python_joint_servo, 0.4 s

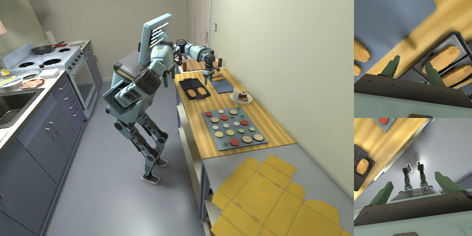R joints 154 21 -77 114 131 -98 100, 296 -45 306, 0 0 -100, 0 -100 0, 110. L joints -12 108 32 106 101 -77 2, 446 462 65, 0 -1 -100, -38 -92 1, 67. Torso joints 391. Base. Camera 725 -986 823, -30 72 -62, 94 35 -6
right.servo_j([2.682, 0.375, -1.347, 1.993, 2.291, -1.703, 1.737])
right.gripper.move(0.110)
left.servo_j([-0.217, 1.878, 0.564, 1.843, 1.767, -1.352, 0.042])
left.gripper.move(0.067)
torso.move(0.391)
base.move(0.000, 0.000, 0.000)

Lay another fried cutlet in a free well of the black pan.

left.servo_j([-0.248, 1.905, 0.546, 1.652, 1.809, -1.342, 0.164])
